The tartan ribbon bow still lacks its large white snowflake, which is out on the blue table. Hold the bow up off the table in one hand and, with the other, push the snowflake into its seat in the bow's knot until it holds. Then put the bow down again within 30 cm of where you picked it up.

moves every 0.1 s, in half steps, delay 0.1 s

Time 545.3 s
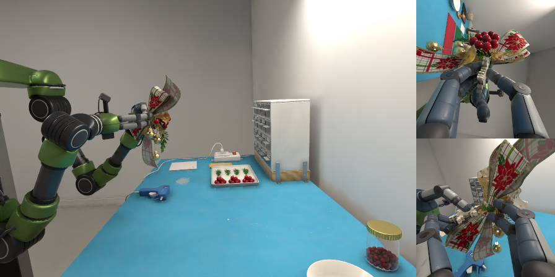C510 R447513432579498561561505421090t500407635i512521650m488506647e363584391 L445514443540505408510400499000t500507644i512490647m488489647e358587503

hold
hold
hold
hold
hold
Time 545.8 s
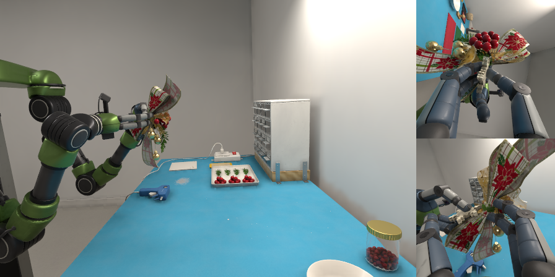C510 R447513432579498561561505421090t500407635i512521650m488506647e363584391 L445514443540505408510400499000t500507644i512490647m488489647e358587503

hold
hold
hold
hold
hold
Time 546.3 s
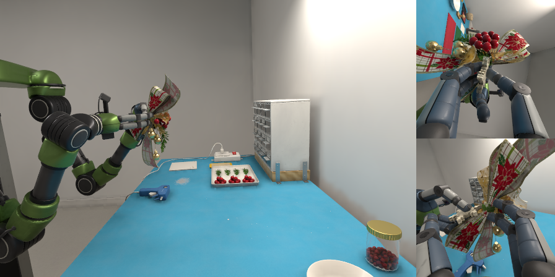C510 R447513432579498561561505421090t500407635i512521650m488506647e363584391 L445514443540505408510400499000t500507644i512490647m488489647e358587503

hold
hold
hold
hold
hold
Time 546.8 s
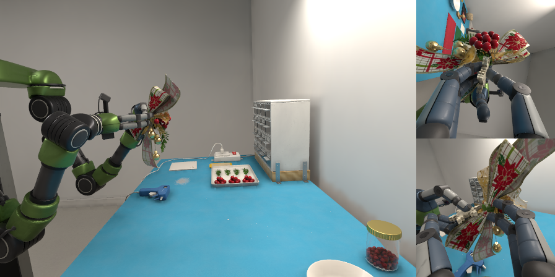C510 R447513432579498561561505421090t500407635i512521650m488506647e363584391 L445514443540505408510400499000t500507644i512490647m488489647e358587503

hold
hold
hold
Ri500508500m500504499
Ri500513500m500505498
